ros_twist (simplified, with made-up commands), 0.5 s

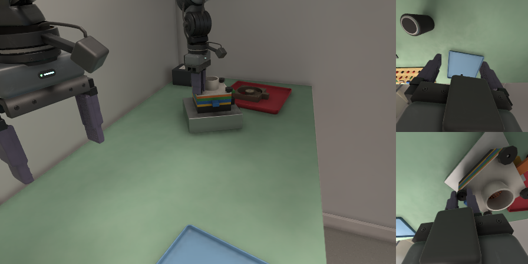R 389 -169 151, 0 0 -100, 11 -99 0, 24. L 251 390 269, 0 0 -100, 0 -100 0, 94. Base. Camera -56 527 453, 47 -73 -50, -84 -54 -2

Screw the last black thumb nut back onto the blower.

right_twist: {linear: {x: -0.002, y: 0.000, z: 0.002}, angular: {x: 0.00, y: 0.00, z: -0.02}}
right_gripper: {position: 0.039}
left_twist: {linear: {x: 0.000, y: 0.000, z: 0.000}, angular: {x: 0.00, y: 0.00, z: 0.00}}
left_gripper: {position: 0.094}
cmd_vel: {linear: {x: 0.000, y: 0.000}, angular: {z: 0.000}}
